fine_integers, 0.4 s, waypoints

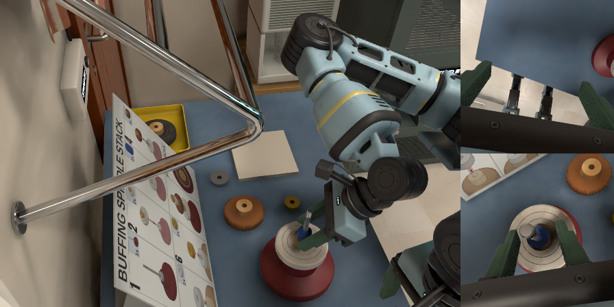R 429 -205 131, 51 -26 -82, -45 -89 1, 46. L 428 57 276, 0 0 -100, 0 -100 0, 110. Base. Camera 730 188 828, -25 -65 -72, -94 34 2
42858,-20479,13077,27871,-6537,8827,4614,42821,5746,27645,-31414,5,-7,11000,0,0,0

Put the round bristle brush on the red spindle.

43591,-20977,20656,27931,-6430,8842,5614,42835,5748,27613,-31415,-1,-1,11000,2,1,-1
